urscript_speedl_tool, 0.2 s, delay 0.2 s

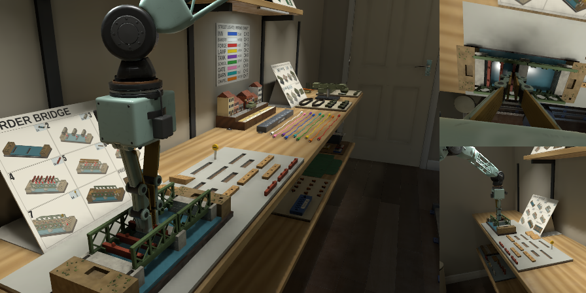R -139 331 618, 1 100 1, 45 -1 89, 7. Camera 430, 0 29 96, 100 0 0

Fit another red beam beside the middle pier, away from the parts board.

speedl(in_tool([0.000, 0.000, 0.014, 0.00, 0.00, 0.00]), a=5)
rq_move(255)
